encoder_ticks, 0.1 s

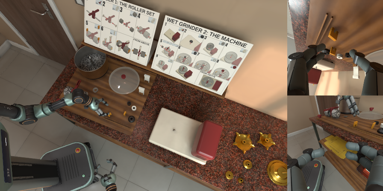R joints 14 14 60 84 -97 -18, 452 -133 97, -8 95 -29, 100 9 0, 42, tips 0 -30 130, 12 29 131, -12 29 131. L joints 5 4 96 21 -70 -104, 563 191 94, 50 -29 -82, 27 95 -17, 55, tips 0 42 146, 12 -29 147, -12 -32 147. Torso joints 780. Base. Camera 666 -265 1300, 13 36 -92, 94 -34 0
2208,2203,2736,3008,948,1847,42,0,-30,130,12,29,131,-12,29,131,2105,2090,3145,2290,1247,866,55,0,42,146,12,-29,147,-12,-32,147,780,0,0,2048

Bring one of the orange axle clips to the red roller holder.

2208,2203,2736,3008,948,1847,42,0,-30,130,12,29,131,-12,29,131,2178,2076,3070,2288,1221,708,41,0,30,146,12,-26,147,-12,-28,147,780,0,0,2048
